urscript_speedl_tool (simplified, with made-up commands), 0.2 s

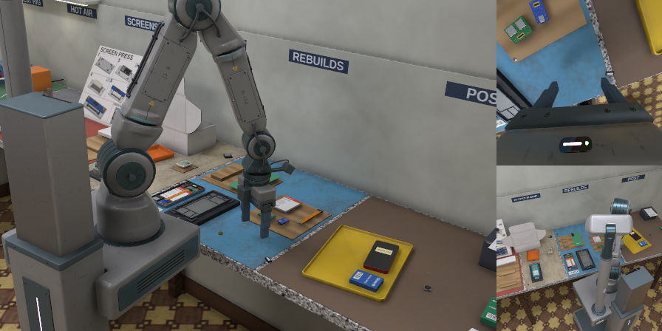R 41 709 1243, 0 100 0, 49 0 -87, 84. Base. Camera 771, 1 40 92, 100 -3 0

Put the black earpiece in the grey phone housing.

speedl(in_tool([-0.025, 0.196, 0.010, 0.01, -0.03, 0.29]), a=5)
rq_move(61)
set_base([0.000, 0.000, 0.00])
